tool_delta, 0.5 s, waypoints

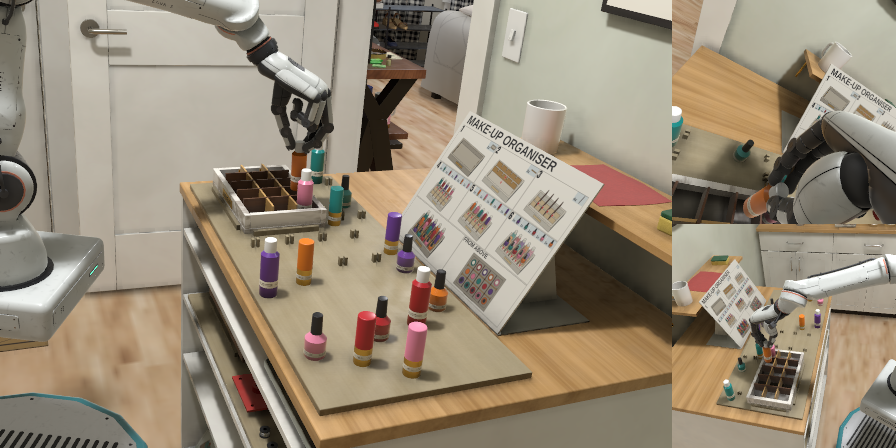R -35 492 1531, 2 100 0, 100 -2 3, 11, tips 21 50 176, 34 81 178, 9 82 177, -14 61 79, -31 60 72. Camera 668, 3 40 92, 100 -8 0

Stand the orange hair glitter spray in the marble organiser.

R501499539502499500489t502512497i499495499m500495498r500500500l501500500
